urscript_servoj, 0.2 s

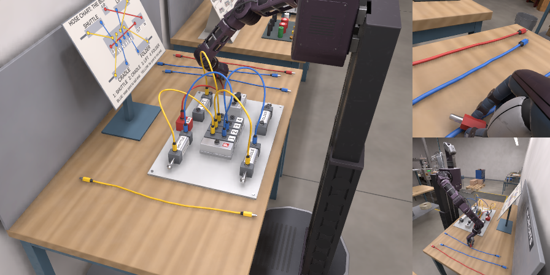R joints 64 22 -133 43 85 -72 -162, 465 -354 877, 28 -38 -88, -87 -48 -7, 3, tips 12 27 104, 15 48 106, 5 36 59, -8 34 53, -17 32 48. Torso joints 872. Base. Camera 22 1184 1839, 24 -73 -64, -95 -31 -1
servoj([1.1163, 0.3809, -2.3162, 0.7473, 1.4914, -1.2601, -2.8286])
rq_move(247)
set_thumb([0.012, 0.027, 0.104])
set_index([0.015, 0.048, 0.106])
set_middle([0.005, 0.036, 0.059])
set_ring([-0.008, 0.034, 0.053])
set_little([-0.017, 0.032, 0.048])
set_torso([0.872])
set_base([0.000, 0.000, 0.0000])

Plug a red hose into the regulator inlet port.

rq_move(255)
set_thumb([0.014, 0.042, 0.100])
set_index([0.016, 0.035, 0.100])
set_middle([0.005, 0.036, 0.056])
set_ring([-0.008, 0.034, 0.052])
set_little([-0.017, 0.032, 0.046])
set_base([0.000, 0.000, -0.0004])
